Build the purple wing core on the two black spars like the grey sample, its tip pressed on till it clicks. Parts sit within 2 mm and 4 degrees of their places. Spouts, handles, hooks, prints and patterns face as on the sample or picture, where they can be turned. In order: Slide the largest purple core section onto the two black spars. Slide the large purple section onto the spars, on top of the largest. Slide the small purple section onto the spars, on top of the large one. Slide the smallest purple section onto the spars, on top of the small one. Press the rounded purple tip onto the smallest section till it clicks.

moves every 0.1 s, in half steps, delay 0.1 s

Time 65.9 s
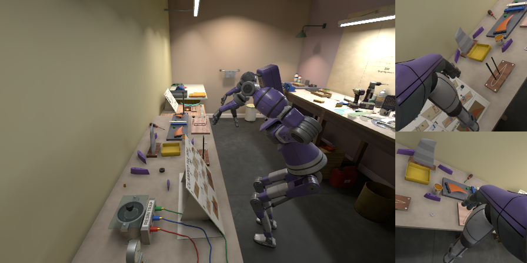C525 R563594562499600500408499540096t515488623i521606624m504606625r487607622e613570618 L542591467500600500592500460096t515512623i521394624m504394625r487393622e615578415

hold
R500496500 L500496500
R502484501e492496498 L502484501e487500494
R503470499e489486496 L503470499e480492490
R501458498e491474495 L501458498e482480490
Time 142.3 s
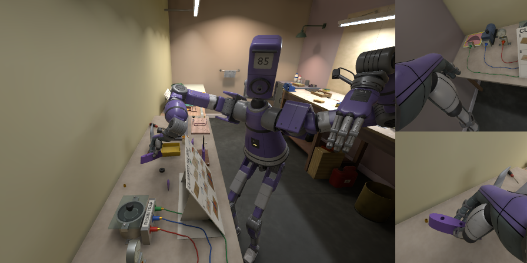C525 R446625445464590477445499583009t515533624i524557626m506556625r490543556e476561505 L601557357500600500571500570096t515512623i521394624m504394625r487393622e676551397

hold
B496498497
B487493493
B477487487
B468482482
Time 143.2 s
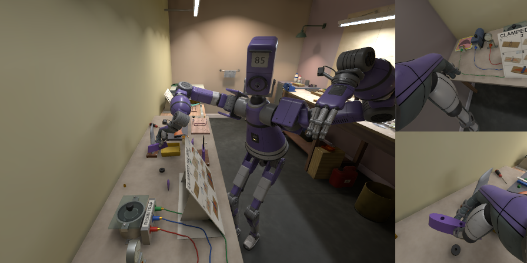C525 R450625476463591480451500587009t515533624i524557626m506556625r490543556e484562534 L598557377500600500576500565096t515512623i521394624m504394625r487393622e676551411

B441468466
B441468466
B441468466
B444470468
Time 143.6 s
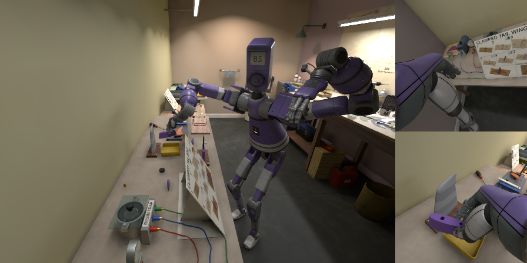C525 R458625518461590483460500592009t515533624i524557626m506556625r490543556e499562572 L596557405500600500582500557096t515512623i521394624m504394625r487393622e677551431

B447472470
B451473472
B457476475
B465481480
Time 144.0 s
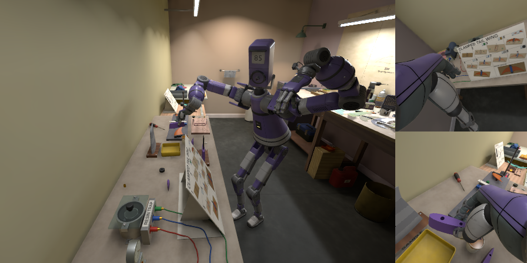C525 R470625555459590487468500595009t515533624i524557626m506556625r490543556e515562606 L597557430500600500587500549096t515512623i521394624m504394625r487393622e680551449

B474486485
B483490490
B492495495
Rt502520493i497488496m500491496
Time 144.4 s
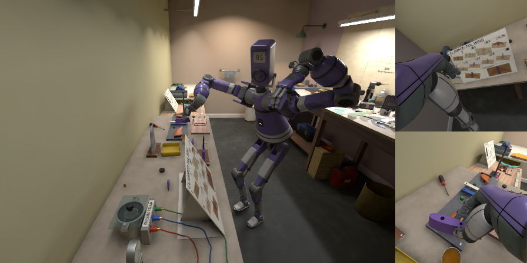C525 R478625575459590489473500596009t515533624i524557626m506556625r490543556e525562623 L598557444500600500589500545096t515512623i521394624m504394625r487393622e682551458

hold
hold
hold
hold
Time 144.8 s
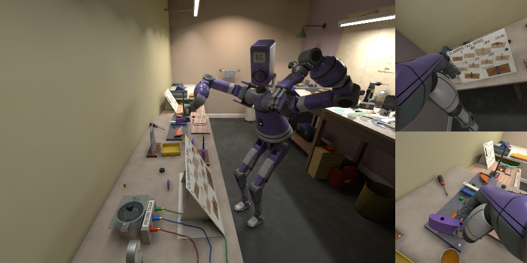C525 R478625575459590489473500596009t514532624i523557626m506557625r490543556e525561623 L598558444500600500590500545096t515512623i521394624m504394625r487393622e682551458

hold
hold
R509494484500488500500
R519490466500476500500
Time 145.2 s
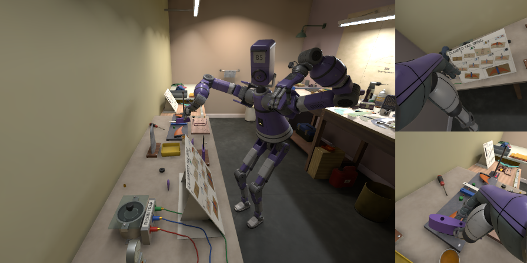C525 R478625575459590489473500596009t514532624i523557626m506557625r490543556e525561623 L598557444500600500590500545096t515512623i521394624m504394625r487393622e682551458

R527486454500468500500
R529484448500464500500
R530484444500462500500
R529486446500462500500
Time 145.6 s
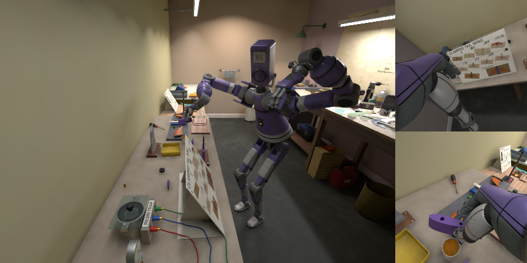C525 R483622566462590481453499588009t514532624i523557626m506557625r490543556e526560623 L598557444500600500590500545096t515512623i521394624m504394625r487393622e682551458

R531488447498462499500
R532488445498462499500e502488492
R530488444500462500500e503482490
R530490444500462500500
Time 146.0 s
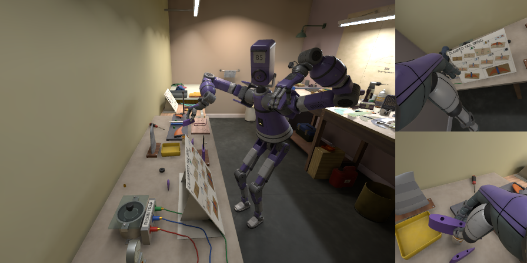C525 R490619554469590471431500572009t514532624i523557626m506557625r490543556e526557621 L598557444500600500590500545096t515512623i521394624m504394625r487393622e682551458

R530494444498462499500
R531494443498462499500
R530496444501462498500
R530496444500462500500
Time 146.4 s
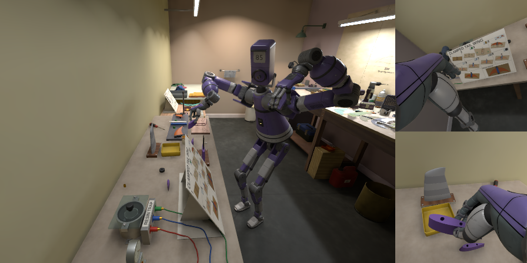C525 R496618543477590464415500553009t514532624i523557626m506557626r490543556e526556619 L598557444500600500590500545096t515512623i521394624m504394625r487393622e682551458

R530498444498462499500
R531500443498462499500
R528500444500462500500e498498479
R528500446500464500500e498498479
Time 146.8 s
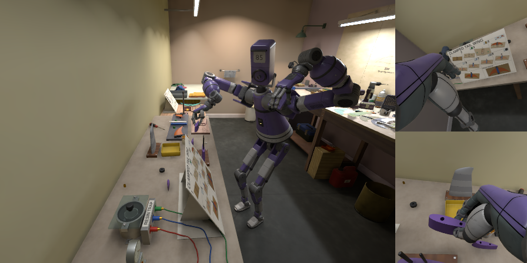C525 R504617529490591459403500523009t514532624i523557626m506557626r490543556e525556616 L598557444500600500590500545096t515512623i521394624m504394625r487393622e682551458

R525502453498474499500e498498479
R520502464498486499500
R514502477500492500500
R509502486
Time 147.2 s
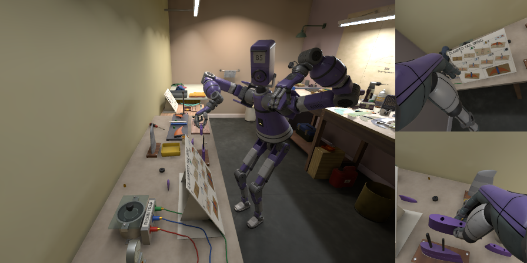C525 R510618519498591458400500504009t514532624i523557626m506557626r490543556e525555611 L598557444500600500590500545096t515512623i521394624m504394625r487393622e682551458

R504502493498498499500
hold
hold
R500500500
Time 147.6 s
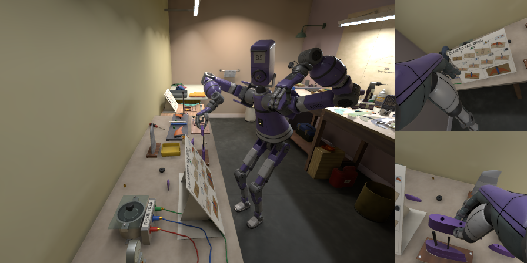C525 R511618517499590457400500502009t514532624i523557626m506557626r490543556e525556609 L598557444500600500590500545096t515512623i521394624m504394625r487393622e682551458

R501502496
R502504492
R503506490
R503506490
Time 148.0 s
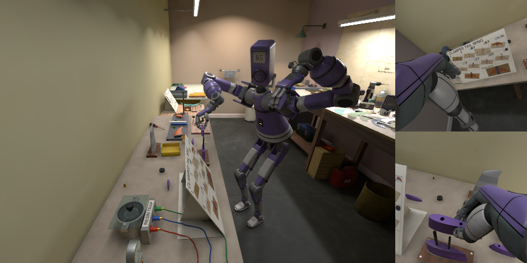C525 R512618516499590457400500502009t514532624i523557626m506557626r490543556e525556608 L598557444500600500590500545096t515512623i521394624m504394625r487393622e682551458

R503504490500502500500
R503504490
R505504491
R505506491497500501500
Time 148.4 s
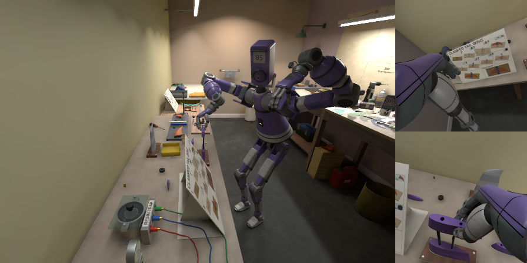C525 R512620514499590457400500503009t514532624i523557626m506557626r490543556e524556606 L598557444500600500590500545096t515512623i521394624m504394625r487393622e682551458

R502506492
R502508494
R501510496
R501510498500502500500
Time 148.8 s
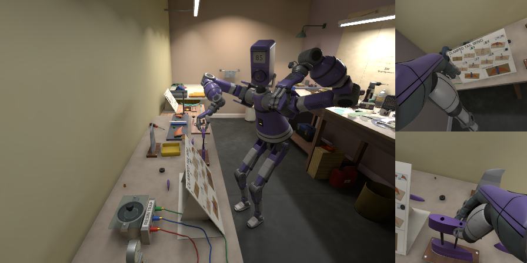C525 R513621513498590456400500503009t514532624i523557626m506557626r490543556e524557604 L598557444500600500590500545096t515512623i521394624m504394625r487393622e682551458

R500510500
R500512500
R500512500
R500510500
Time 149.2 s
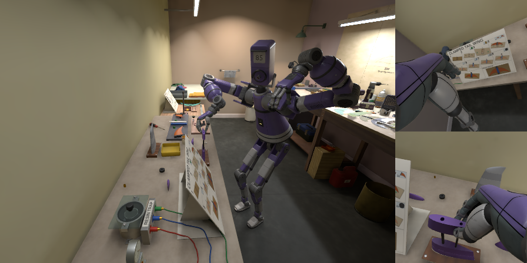C525 R513623512498590456400500504009t514533624i523557626m506557626r490543556e523559603 L598557444500600500590500545096t515512623i521394624m504394625r487393622e682551458

R500506500
hold
hold
hold
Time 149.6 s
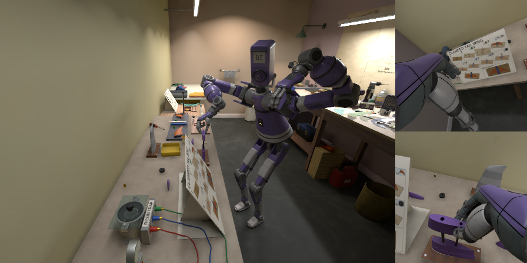C525 R513625512498590456400500504009t514532624i523557626m506557626r490543556e523559602 L598557444500600500590500545096t515512623i521394624m504394625r487393622e682551458

R498520499
R498540499
R500558500
R498566499e493536483
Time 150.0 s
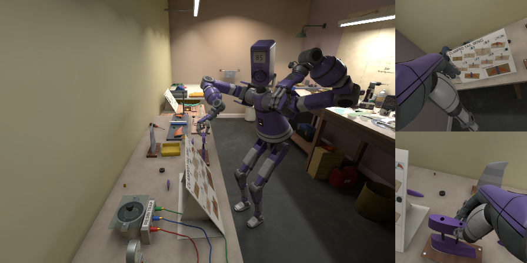C525 R513630512498590456400500503009t514532624i523557626m506556626r490543556e522562602 L598557444500600500590500545096t515512623i521394624m504394625r487393622e682551458

R497562501e495534484
R499548502e497526491
R499532502
R498524499
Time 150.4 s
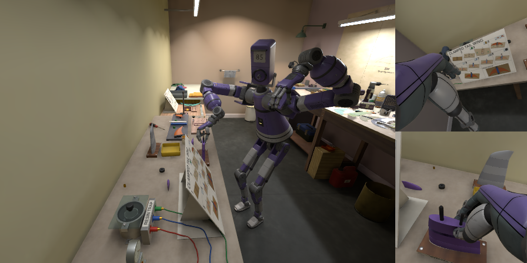C525 R513641512498590456400500503009t514532624i523556626m506556625r490543556e521569599 L598557444500600500590500545096t515512623i521394624m504394625r487393622e682551458

R500514500
Ri498489495m500493496
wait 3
Li501500500r500508501
Li502500500m501500500r500538496
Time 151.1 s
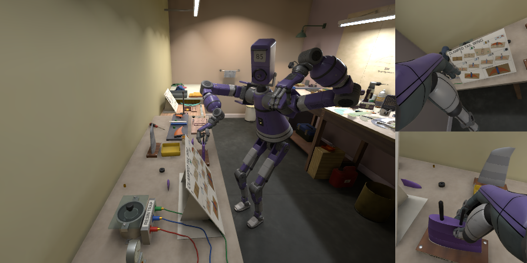C525 R513644512498590456400500504009t514532624i524556625m507556625r490543556e521571598 L598557444500600500590500545096t515512623i521394624m504394625r487393622e682550458

Li502500500m502500500r502563471
Lr502553450
Lr503527454
Lr501505473
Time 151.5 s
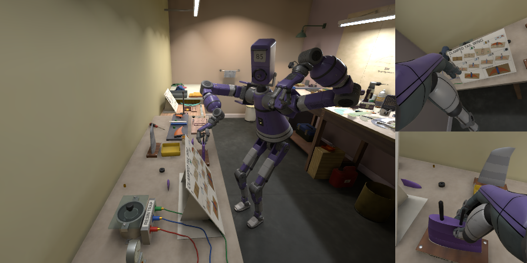C525 R513644512498590456400500504009t514532624i524556625m507556625r490543556e521571598 L598557444500600500590500545096t515512623i523394624m506394625r489455594e682550458

Lr500500491
Lr500499496
Rt502511497i499494498m499496499 L500518500t500495501i500509501m500506500
Rt500501500i500499500m500499500 L499550502502504501500t500489501i500514501m500511500
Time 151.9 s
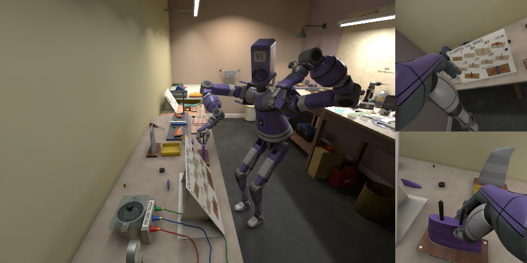C525 R513644512498590456400500504009t514532624i524556625m507556625r490543556e521571598 L598557444500600500590500545096t515512623i523394624m506394625r490460568e682550458

R498502499t500499500i500501500m500501500 L494576505504506501500t500488501i501514500m500512500r500500499
Rt500499500i500502500m500502500 L489584509504508501500t500487500i501511500m500512500e505566483
Rt500498500i500502500m500503500 L484588516504508501500t500488500i500512500m500512500e528528511
Rt500498500i500503500m500503500 L481592528504508501500t500487500i500513500m500512500
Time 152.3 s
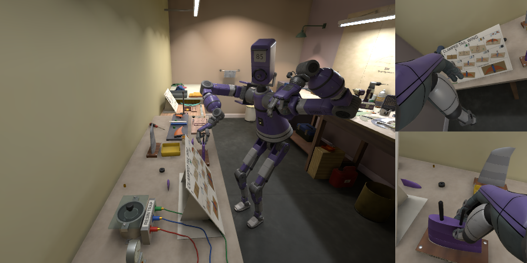C525 R513644512498590456400500504013t514530625i524558626m507558625r490543556e521571598 L597571445499600502591500541075t515499624i524411625m506407625r490459566e682564453

R501494504t500493500i500510500m500510500r500499504 L473596538504508501500t500487500i500512500m500512500
R499472516r500499505 L462590547504508501500t500489500i500512500m500512500
R500446534t501497500r500499505 L450578558506510502500t500490500i500505500m500512500
R498432558t501501500r500499505 L442564570506510502500t500491500i500505500m500505500
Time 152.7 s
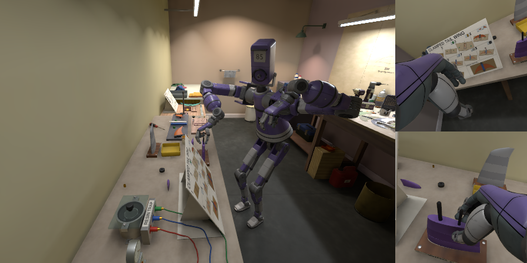C525 R513642514498590456400500504027t514524625i524566626m507566625r490542559e521569600 L591591453498600504593500536044t515483624i524427625m506423625r490460566e686565455

R497430577503498499500r500499505 L439550575504508501500t500498500i500503500m500505500
R491430589504490499500r500499504e530456612 L432536581504508501500t500497500m500503500e378598434
R488438591509482499500e538462619 L431524581506510502500e352610449
R484442591511480499500e547476617 L430516583504510501500t501491498i499504499m500504498r500500498e344588470
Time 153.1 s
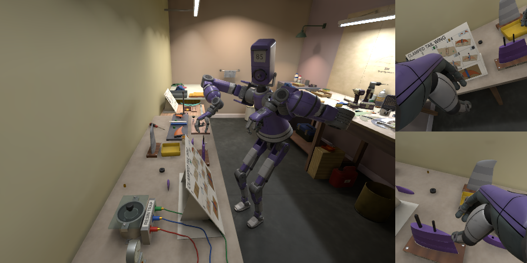C525 R512627529499590457400499501029t515525625i524569626m507569625r490541565e525560620 L578602469498600508596500529031t515477624i524432625m506431625r490460566e668579444

R481442593511480499500e551502619 L429514587504508501500t500499500i500501500m500501500r500501500e347564487
R481442595510480501500e554526614 L428510589504508501500t499500500i500499500r500500501e352546504
R481442595510480501500e556540602 L429510587506510502500t499503501r500500501
R479444594510478501500e558540588 L429512587506510502500i500499500
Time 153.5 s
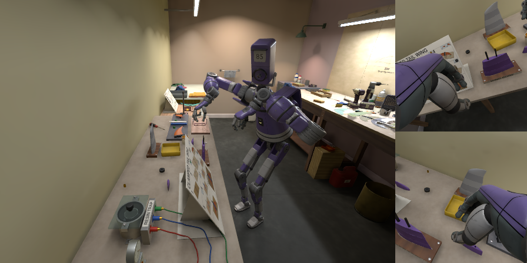C525 R508615549505593464401500486029t515525625i524569626m507569625r490541566e535560645 L563605486497599512597500523026t515473624i523433625m506433625r490460566e636594440

R479444592512478502500e553542571 L429512585504510501500
R480444590511480504500 L430510583504510501500
R479446592512480502500 L429512585504508501500
R477442593510478503500 L429512587506508502500
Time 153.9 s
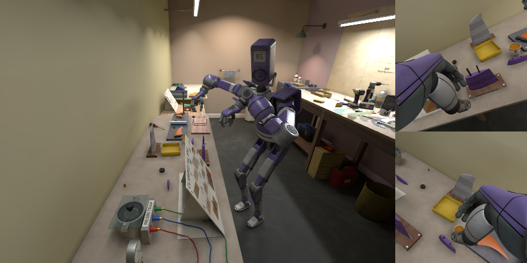C525 R504603569508596473404500472029t515525625i524569626m507569625r490541566e547569661 L547608505498599515599500516028t515475624i524432625m506432625r490460566e610599448

R478446590510480503500 L431512585506510502500
R484454577510482503500 L430512583506510502500
R488464559508486502500 L429512585506508502500
R492480533 L431516581506508502500
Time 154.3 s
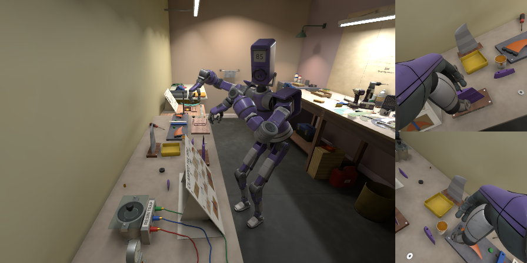C525 R500592587509597480408500460029t515525625i524569626m507569625r490541566e554573668 L534610521499598518600499510028t515475624i524432625m506432625r490460566e591601461

R496494511502498501500 L429522578504510501500e449502562
L428534576506510502500e456506560
L427544571506508502500
L433558561506508502500
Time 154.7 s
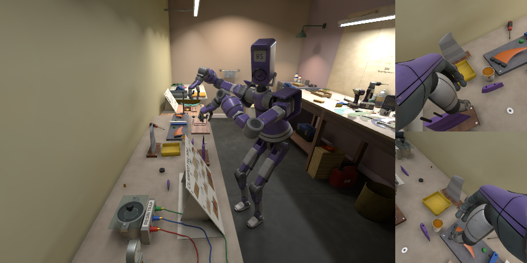C525 R499589593509598482411500455029t515525625i524569626m507569625r490541566e555574669 L516615541500598522600499502028t515475624i524432625m506432625r490460566e579601474

L435572553506508502500
L439586540506508502500
L445594527506508502500
L455602515506510502500
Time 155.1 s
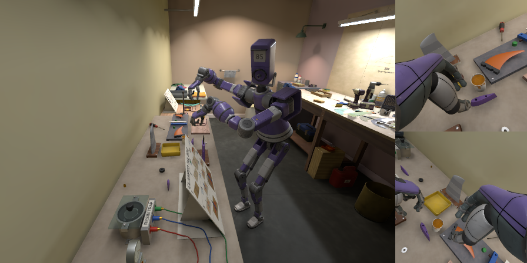C525 R499589593509598483410500455029t515525625i524569626m507569625r490541566e555574668 L503629553502597525600499496028t515475624i524432625m506432625r490460566e574607486

L463602505506508502500e510538520
L471590497506506502500
L479574493
L489544494
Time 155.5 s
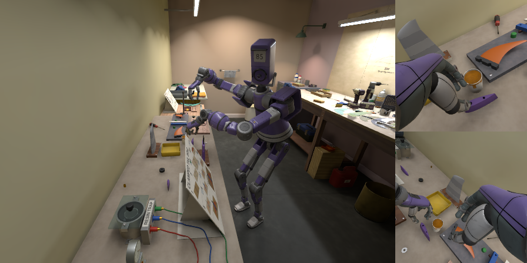C525 R499589593509598483410500455029t515525625i524569626m507569625r490541566e555574668 L494650555503596528599500489028t515475624i524432625m506432625r490460566e575615492

L497514497502500501500
hold
hold
hold
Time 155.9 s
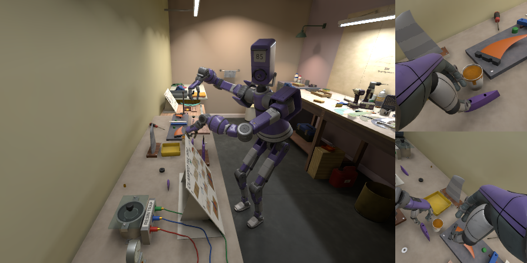C525 R499589593509598483410500455029t515525625i524569626m507569625r490541566e555574668 L493655555503596529599500489028t515475624i524432625m506432625r490460566e576617493

hold
L503520499
L504540499
L503550499
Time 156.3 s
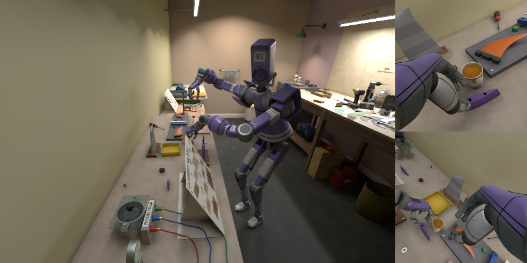C525 R499589593509598482410500455029t515525625i524569626m507569625r490541566e555574668 L493658555503596529599500489028t515475624i524432625m506432625r490460566e577618493

L500550500
L502540501
L500526500
L500512500
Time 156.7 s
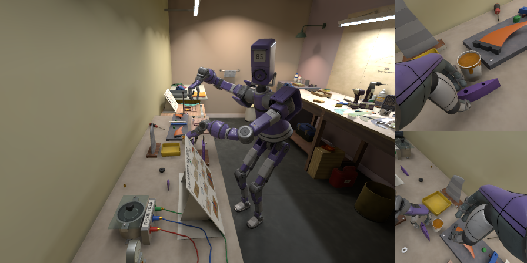C525 R499589593509598483410500455029t515525625i524569626m507569625r490541566e555574668 L494667555503596529599500489028t515475624i524432625m506432625r490460566e579622495

L500504500
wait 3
Lt500496500i500502500m500503500
Lt500494500i500504500m500505500
Li500504500m501505500
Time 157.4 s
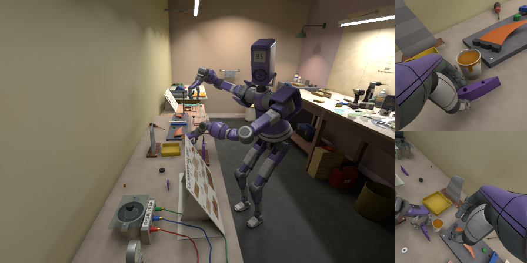C525 R499589593509598483410500455029t515525625i524569626m507569625r490541566e555574668 L494668555503596529599500489025t515473625i523433625m506434625r490460566e579622495

Lt500495500i500504500m501505500
Lt500495500i500504500m500505500
Lt500495500i500504500m500505500
Lt500495500i500505500m500506500
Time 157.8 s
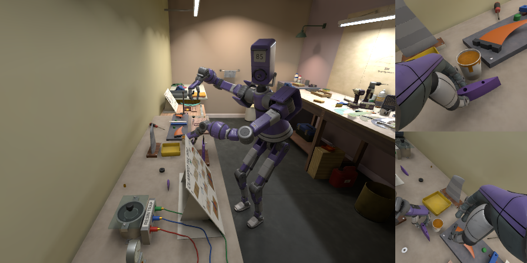C525 R499589593509598483410500455029t515525625i524569626m507569625r490541566e555574668 L494668555503596529599500489014t515467625i524438625m507439626r490460566e579622495

Lt500498499i500501500m500501499
Lt501491497i499503499m499503498r500500499
Lt502484494i499505497m499506496r500500497
L500496500t502481493i499508497m499509496
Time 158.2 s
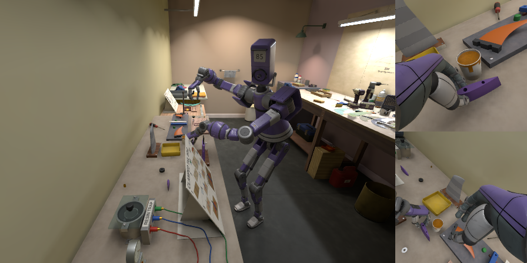C525 R499589593509598483410500455029t515525625i524569626m507569625r490541566e555574668 L494668555503596529599500489011t515466624i523439626m506441625r490460565e579622495

L501468496t502483494r500500497
L504434489i499509497r500500497e491472474
L508412475500498500500t501484494e493462462
L511404464498496499500r500500497e497462455
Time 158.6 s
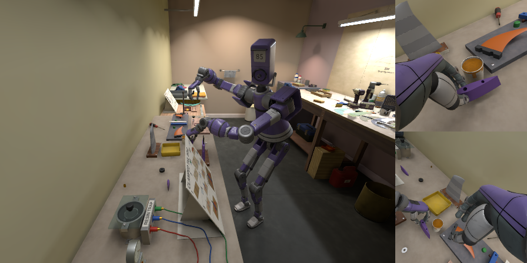C525 R499589593509598482410500455029t515525625i524569626m507569625r490541566e555574668 L494661554503596529599500489009t515464624i524439625m506442625r490460562e578620493

L516400448500494500500e504462449
L520410441501494498500r500499497e509466446
L522412431e514464443
L523424427501496498500e519468445
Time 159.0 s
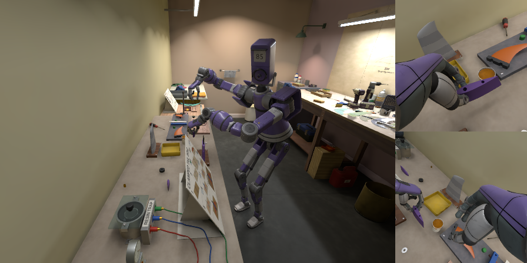C525 R499589593509598482410501455029t515525625i524569626m507569625r490541566e555574668 L498639542502596529600500493009t515464624i524439625m506442625r490459558e579612482

L525428420500494500500r500499498e526468443
L528436412500494500500
L529448408501494498500
L529456402
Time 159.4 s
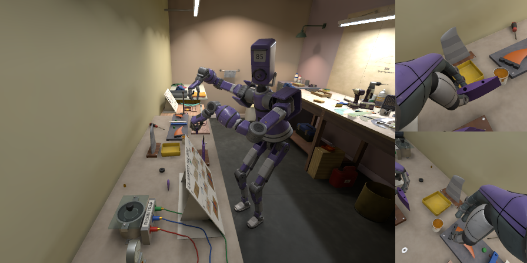C525 R499589593509598482410500455029t515525625i524569626m507569625r490541566e555574668 L504624524500596529600500498009t515464624i524439625m506442625r490458556e585606470

L531470401500496500500
L532480399500494500500
L528492419
L519498441
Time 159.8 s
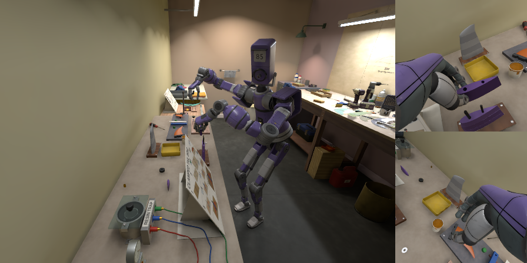C525 R499589593509598482410500455029t515525625i524569626m507569625r490541566e555574668 L510618503499596529600500502009t515464624i524439625m506442625r490458556e595603459

R500500500 L509502465
L505502483
L503500490498498499500
hold
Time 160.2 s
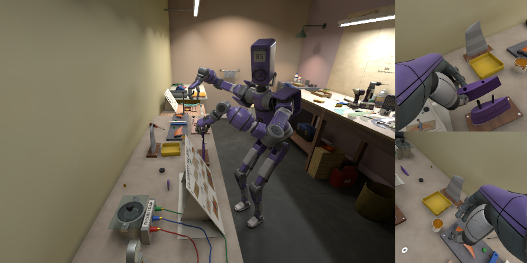C525 R499589593509598482410500455029t515525625i524569626m507569625r490541566e555574668 L513618496500596529600500501009t515464624i524439625m506442625r490458556e600603455

L501500498
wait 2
L499502502
L500504506502500501500e503498497
L503506509
